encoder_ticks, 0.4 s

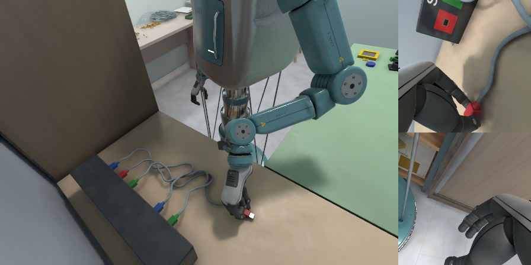R joints -43 13 -4 89 3 -21 11, 52 -281 615, -29 0 -96, 96 0 -29, 43, tips 15 18 124, 21 76 125, 4 76 125. L joints -21 29 0 111 -17 -72 41, 288 468 796, -22 38 -90, -87 -50 0, 6, tips 15 -31 125, 16 -61 126, 6 -43 74. Torso joints 382. Base. Camera 452 642 1339, -25 -66 -70, -89 44 -10
1556,2198,2001,3061,2081,1809,2172,43,15,18,124,21,76,125,4,76,125,1811,2381,2052,3317,1852,1226,2512,6,15,-31,125,16,-61,126,6,-43,74,382,0,0,2048

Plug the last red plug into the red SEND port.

1556,2198,2001,3061,2081,1809,2172,43,15,18,124,21,76,125,4,75,125,1800,2399,2056,3335,1876,1233,2493,0,19,-67,107,23,-24,106,6,-43,71,382,0,0,2048
